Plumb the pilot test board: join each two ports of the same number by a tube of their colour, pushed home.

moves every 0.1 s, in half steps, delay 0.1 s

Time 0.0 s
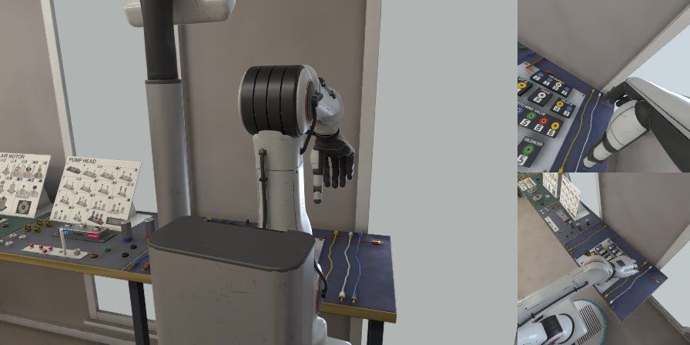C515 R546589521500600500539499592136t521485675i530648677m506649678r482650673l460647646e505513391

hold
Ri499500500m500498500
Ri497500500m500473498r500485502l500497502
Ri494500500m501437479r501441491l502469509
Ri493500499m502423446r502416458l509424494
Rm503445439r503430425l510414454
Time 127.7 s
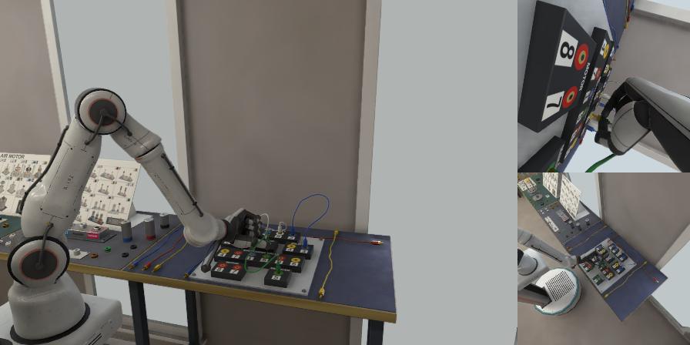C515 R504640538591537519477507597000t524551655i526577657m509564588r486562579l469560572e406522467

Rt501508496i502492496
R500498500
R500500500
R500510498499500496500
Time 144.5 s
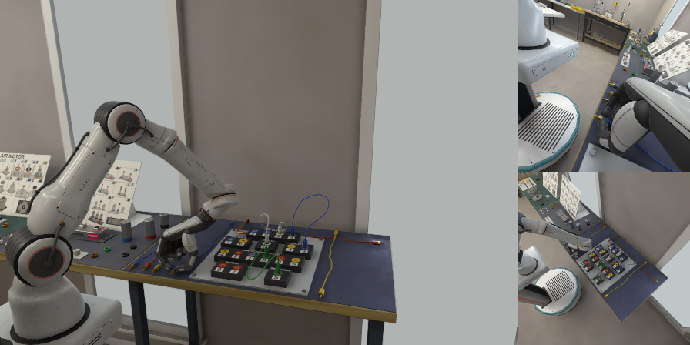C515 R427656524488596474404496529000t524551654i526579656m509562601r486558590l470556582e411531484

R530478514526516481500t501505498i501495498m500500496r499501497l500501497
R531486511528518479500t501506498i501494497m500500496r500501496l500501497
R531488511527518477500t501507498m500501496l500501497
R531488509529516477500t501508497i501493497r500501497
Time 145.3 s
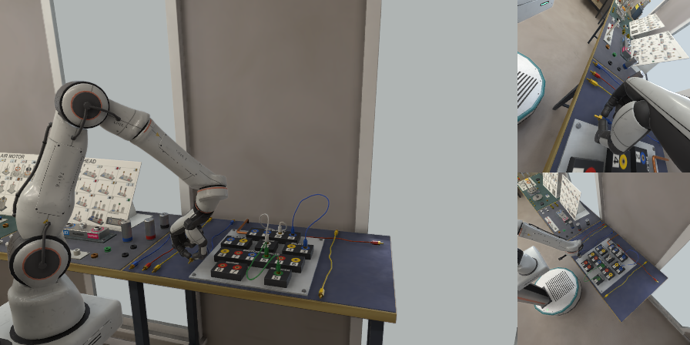C515 R443650531517598514416507554000t524552655i526578657m509563595r486559585l469558577e397518466

R534478513527518477500m500500499l501500499
R536478514526518478500t502511495i502489494r500501499
R538478514525518476500
R541480517525518476500t501512494i502489494m500500499r500501498l500500499
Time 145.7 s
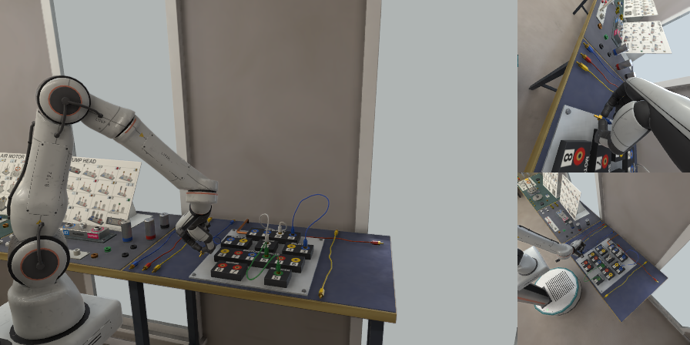C515 R451645535536589529426508567000t525552655i526578657m509563595r486559584l470558576e390515459

R545482518523520476500
R551486517523522476500t502514493i503487493m500500498l500501499
R555486514521522475500
R556488511520522473500
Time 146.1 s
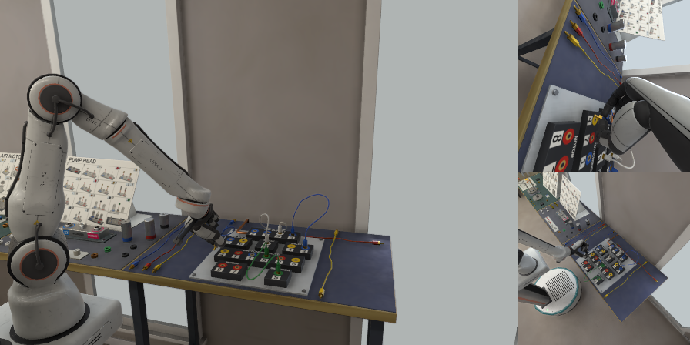C515 R463641539555575535439508579000t525552655i527578657m509563593r486560583l469558575e387514456

R556486509518524473500t502515493i501486492m500501498r499501498l501500499
R555486508516524474500t502516492i501485491
R553484508516524474500
R553486506516524472500t503517491m500500499r500501498l500501499
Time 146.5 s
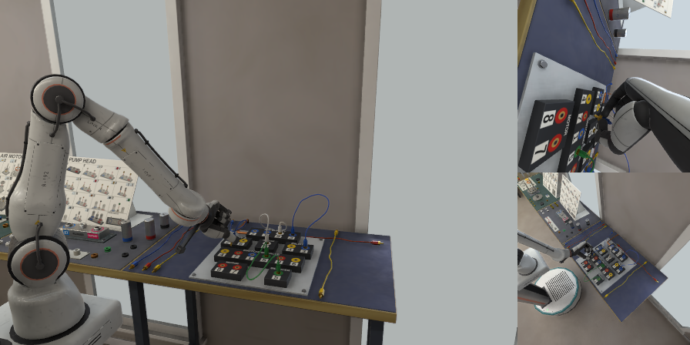C515 R477637541574559532455508589000t525552655i526578657m509564591r485560581l469558574e388514457

R555494506514524472500
R554502504510524473500
R544516502507518478500
R530528503505510485500
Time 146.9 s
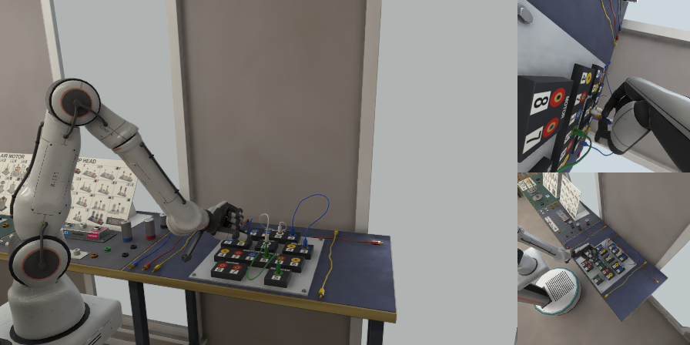C515 R489636541588542522473507596000t525552655i526578657m509564590r486561580l469559573e394517462

R515522503504506491500
R504508501
hold
R498498500i503484491m500501499l500500499
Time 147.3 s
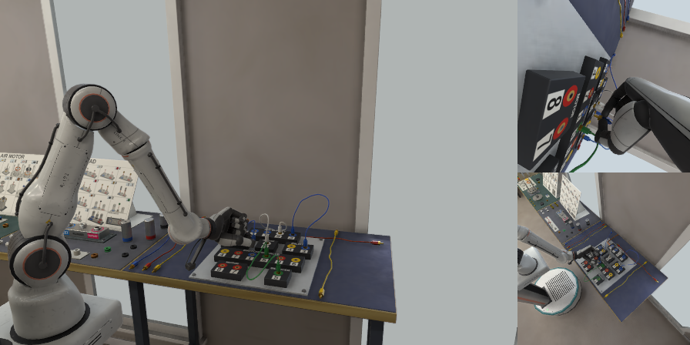C515 R493639541591537519478506597000t525552655i526578657m509564590r486561580l469559573e400520468

hold
hold
hold
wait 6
R500514498498500500500
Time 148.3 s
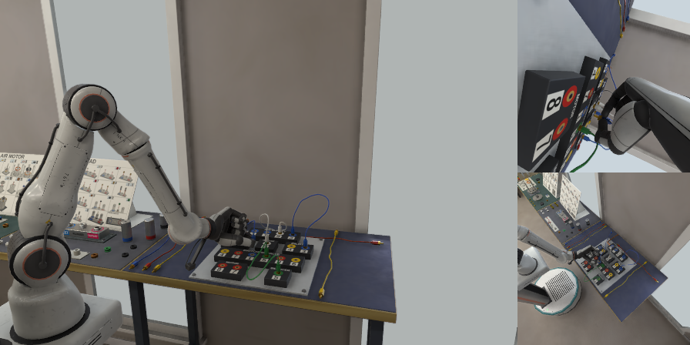C515 R493639541591537519477506597000t525552655i526578657m509565589r486561580l468559572e400520468

R500528498496498499500
R498528499
R498518499498500500500
R498512499
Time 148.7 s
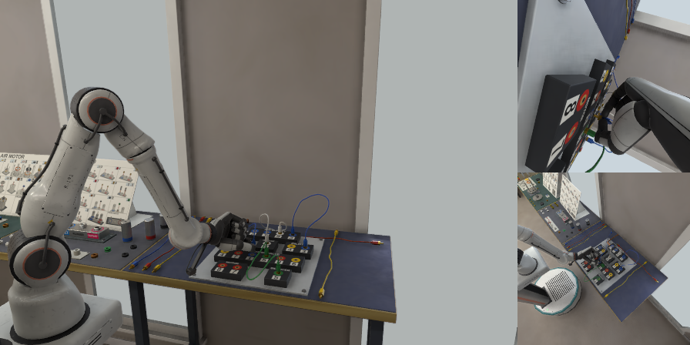C515 R492644541591537519477508597000t525552655i526578657m509565589r486561580l468559572e403522470

R498508499
R498506499
R498506499
hold
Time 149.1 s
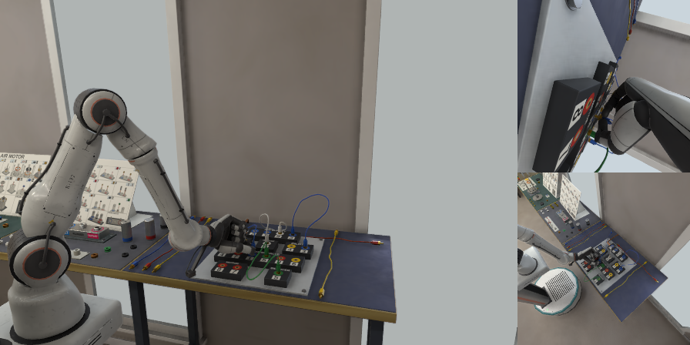C515 R492646541591537518477509597000t525552655i526578657m509565589r486561580l468559572e405523471

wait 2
R499504496t504525486i505477485m500499501l501500501
R499506496t506533479i507470478
R499510494
R499514494t506534478i507468476m500500499l501500500
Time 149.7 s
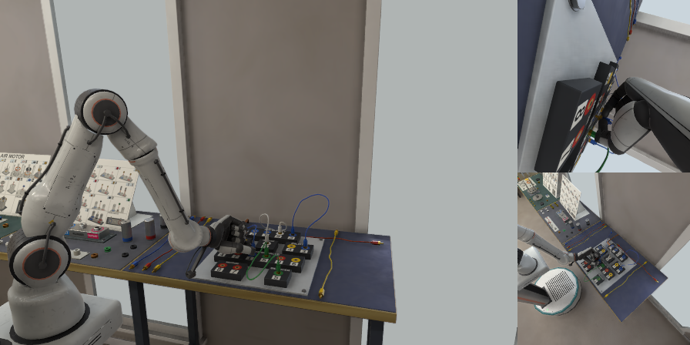C515 R492647541591537519477509597000t525552655i526578657m509564590r486561580l469559573e405523471

R498516492
R498516492
hold
hold
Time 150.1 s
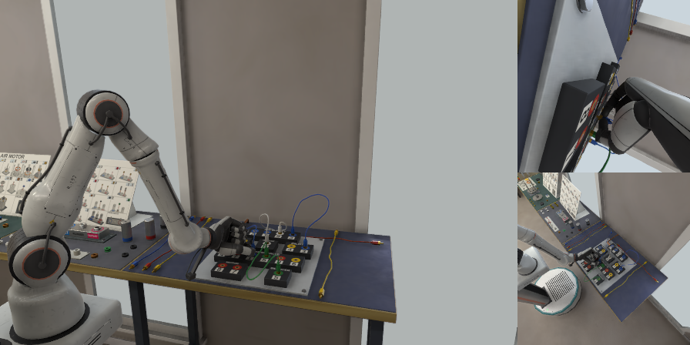C515 R492647541591536519477508597000t524553655i526579658m509564589r486561580l469559573e406524472

hold
hold
R499506496t504524486i505475484
R500500500t501507496i501492496
R500498500t500499500i500501500
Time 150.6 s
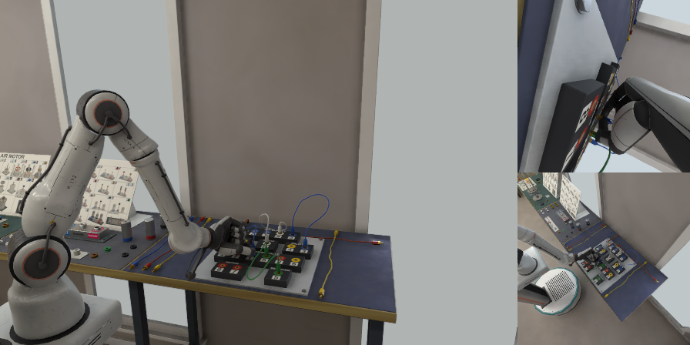C515 R492647541591537519477508597000t524553655i526578658m509564589r486561580l469559573e406524472

R500496498500500502500t500499500i500502500
R502492500505500511500t500498500i500503500
R506486499509500520500t500497500i500503500
R506480499510498526500t500494500i499507500m500499503r500499502l500499502
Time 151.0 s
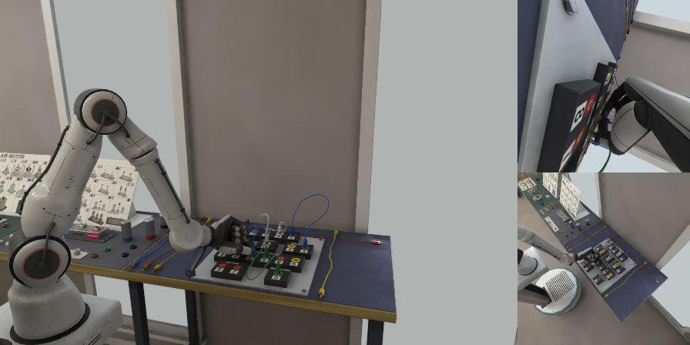C515 R492647541589542519477505597000t524551655i526581657m509564589r486561580l469559572e405523471

R504478499509498529500t500493499i499507499m500499508r500497505l501497504
R506478499509500529500t500497499m500499508r500495506l501497508
R505478497508500527500i500501500m499500509r500498508l500499505
R503480497507500523500t500501500m499500508l501499503
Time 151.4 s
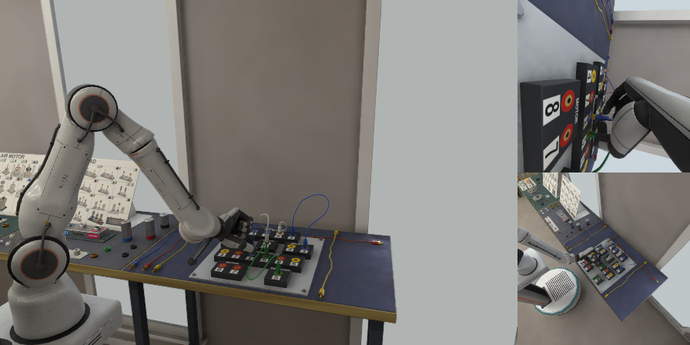C515 R493643541578558523476493597009t524545654i525588657m509562597r486557586l469556579e402520465

R503482497507500519500i500499500m500500507r500500506l501500502
R502488500505500513500m500500503r500500503l501500502
R500492500m500500502r500500503l500500502
Rr500500502l500500503
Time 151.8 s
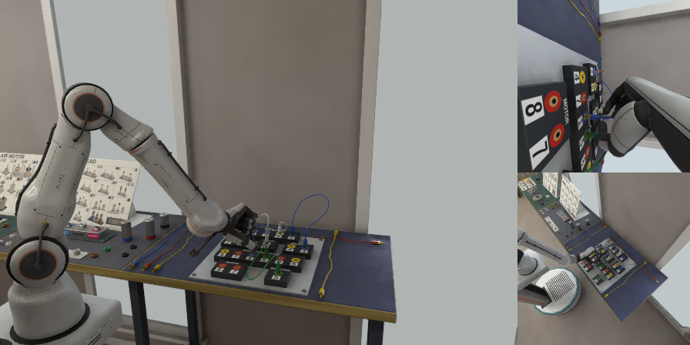C515 R493641541570566526477486596008t524545654i525588657m509562604r486557592l469556581e401519463

hold
Rl501500502
hold
Rt500503501i500497500
Rt500505501i500495500
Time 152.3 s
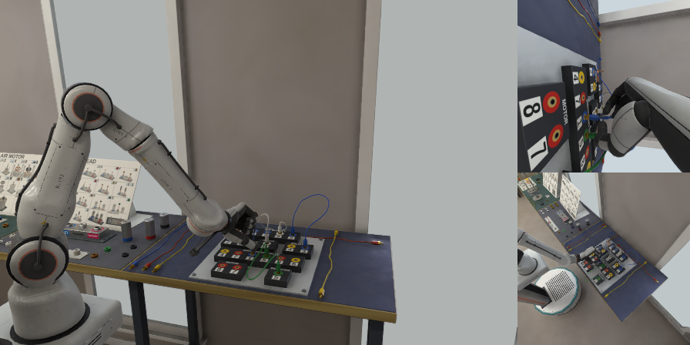C515 R493641541571566526477486596008t524545654i525588657m509562605r486557594l470556584e401519463

R498498499t500505500i500494500
Rt500504500i501494500
Rt500503500i501494500
Rt500503500i501494500
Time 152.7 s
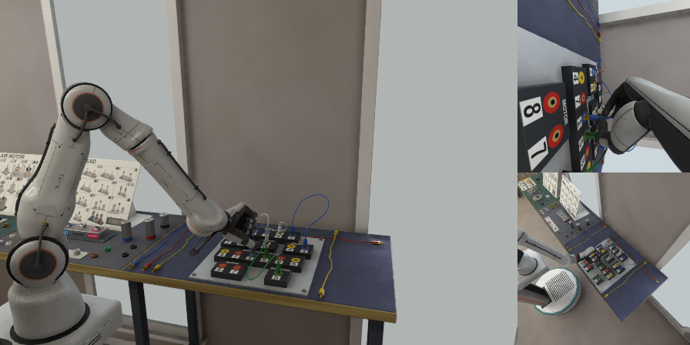C515 R493640541571566526477486596000t524551655i526581657m509562605r486557594l470556584e401519463

Rt500504499i500494499
Rt500504500i500494499
Rt500504500i501494499
Rt500504500i501495499
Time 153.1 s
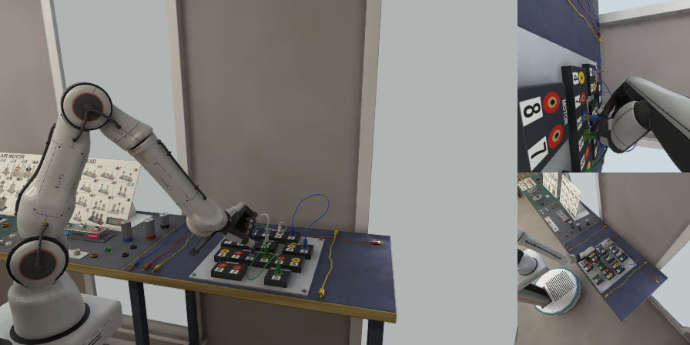C515 R493640541571566526477486596000t524555655i526575658m509562605r486557594l470556584e401519463

Rt500505499i501495498
R500504498t501506497i501493496r500500499
R500508498t503519489i504481487m500500497r500501496l500500497
R498510499t505530480i507471478m500500495r500500496l501500496
R496510499t506533477i508469475r500500496
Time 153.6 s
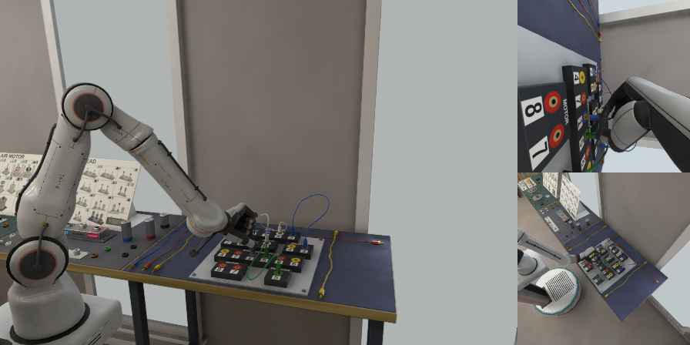C515 R493641541571566526477486596000t525557655i527574657m509562603r486557591l470556583e401519463

R495512497m500500495r500500496l501501496
R495514497m500500496r500500496
R495518495t505532479m500500496r500501496l501501497
R495522497m500500496r500501496l500501497
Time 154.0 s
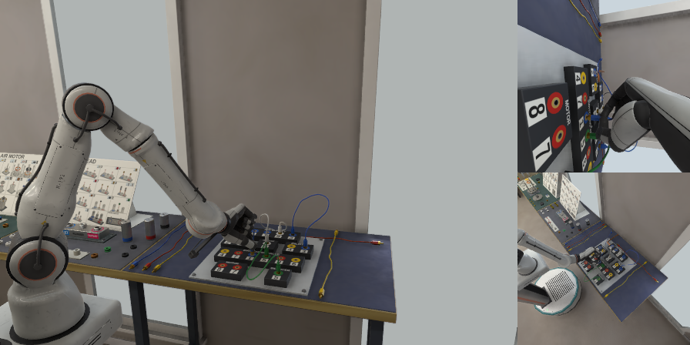C515 R492642541571565526477486596000t525558654i527574656m509562597r486557587l470557578e402519463

R495526497m500500496r500501496l500501497
R495530497m500500496r499501496l500501497
R497534495m500500496r499501497l500501497
R497530497m500501497r499502498
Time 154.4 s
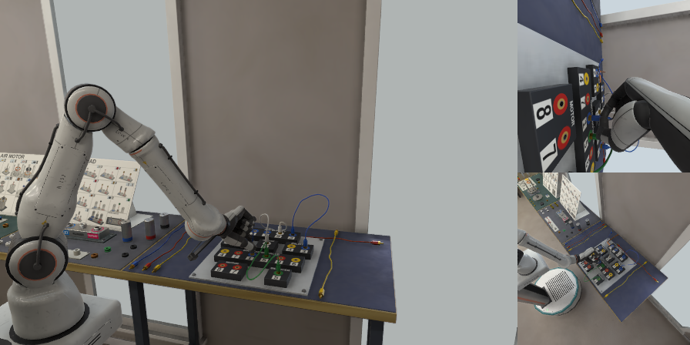C515 R492643541571565527477486596000t525558654i527574656m509562592r486558582l470558574e403520464

R497530497m500501497r500502498
Ri507469477m500502498
Rm500501499r500502499
hold
Rt505530480
R497520497t504521487i505479485m500500503r500499502l501499502
R500508498t501502497i501499496m500497509r500497509l501499505
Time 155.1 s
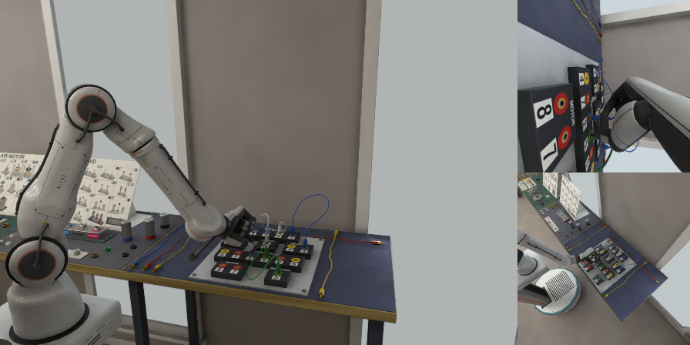C515 R492643541571565527477486596000t525558653i527574656m509564589r486561580l469559573e403520464

R500502500t500487502i498514500m500498511r500497507l501497510
R498496500t500484501i498516501r500498510
R487480499502502501500t500484502i497516502r500499507l500499505
R476458495505508503500t500493501i499505501m499500503r500499504l500500503
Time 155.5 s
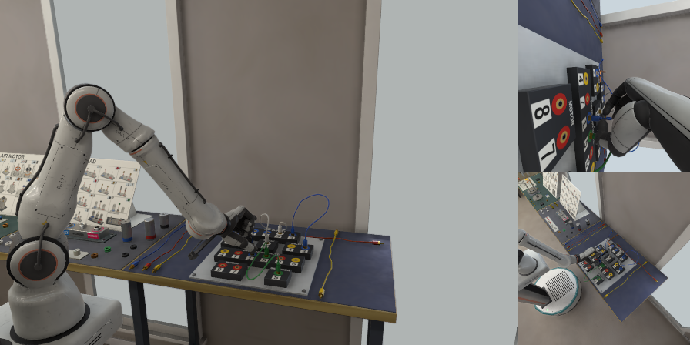C515 R492643541570566526477486596008t525546654i525588656m509562600r486557590l470556582e402520463

R470440497507518504500t500499500m499500503r500500502
R472430504512526507500t500502500i500498500m500500503
R478428509517530510500m500500503
R480434513517530512500m500500503
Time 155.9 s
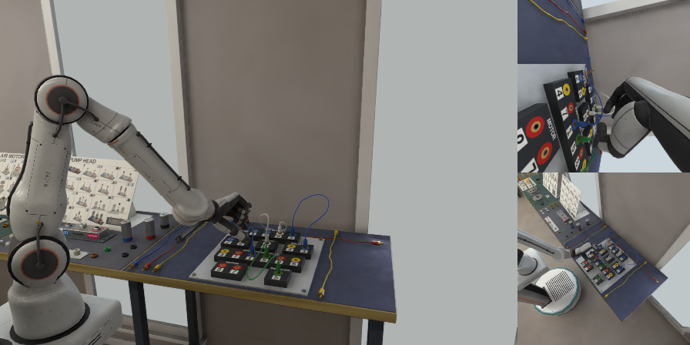C515 R486630541570568521492478597012t524543654i524591657m509562603r486557594l470556584e390515458

R479442517518530514500i500499500
R474448522518528514500
R467460533521526518500
R458470541519522520500
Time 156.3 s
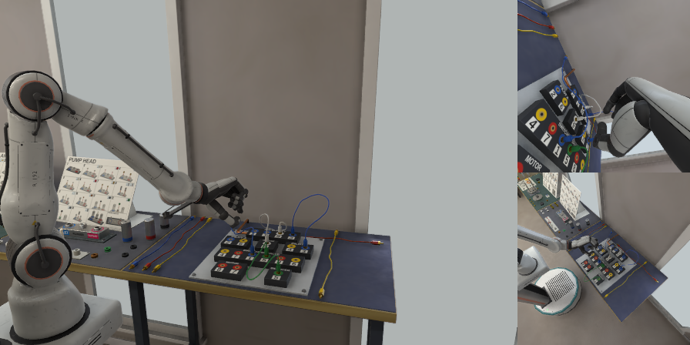C515 R481618545566573516517465592011t524543654i524591657m509561605r486557594l470556585e378512453

R455484552520520522500
R453496562518518525500
R459512569519518526500
R466518574517520527500
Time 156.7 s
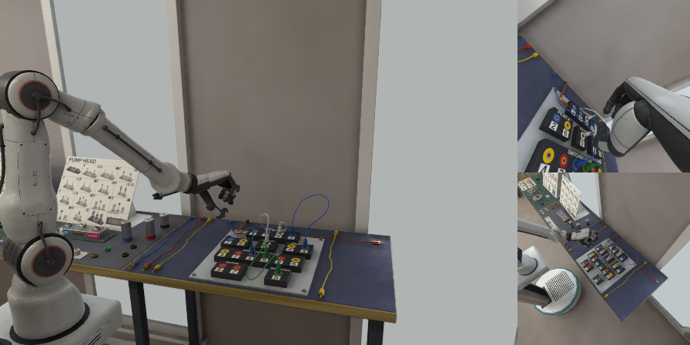C515 R471616557555582517537458583011t524544654i525590657m509561605r486557594l470556585e375512452

R473522576517522527500
R479524577516524525500
R485526575518526523500
R489528577518526523500
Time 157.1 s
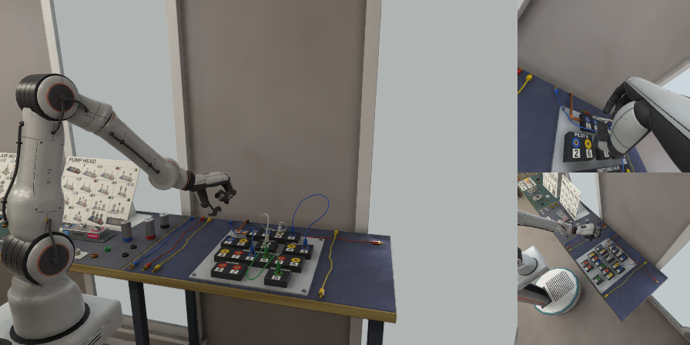C515 R465622574541589519559458569011t524544654i525590657m509561605r486557594l470556585e380514463

R495528575516526523500
R497528573515528521500
R500528568513528522500
R501530566513528522500
